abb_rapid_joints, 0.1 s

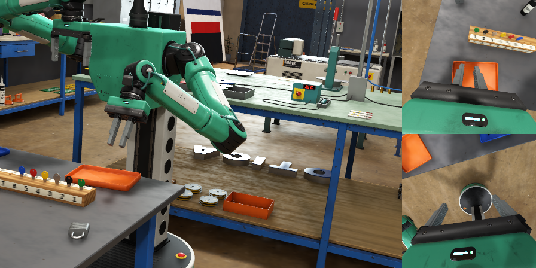R joints 108 14 -80 95 -71 103 -95, 501 29 291, 0 0 -100, 0 -100 0, 110. L joints 49 42 -31 104 41 -96 37, 692 338 121, 56 6 -83, 10 -99 0, 23. Torso joints 580. Camera 1867 1080 499, -89 -38 -24, -41 91 9
T_ROB_R: MoveAbsJ [107.9,14.1,-79.6,94.9,-71.1,102.7,-95.5], vmax, fine, tool0;
T_ROB_R: g_MoveTo 110.0;
T_ROB_L: MoveAbsJ [49.5,41.9,-30.8,104.1,40.6,-95.9,36.8], vmax, fine, tool0;
T_ROB_L: g_MoveTo 23.3;
Set_torso [579.7];

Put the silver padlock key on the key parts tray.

T_ROB_L: MoveAbsJ [53.9,35.7,-34.2,95.5,36.8,-93.7,35.5], vmax, fine, tool0;
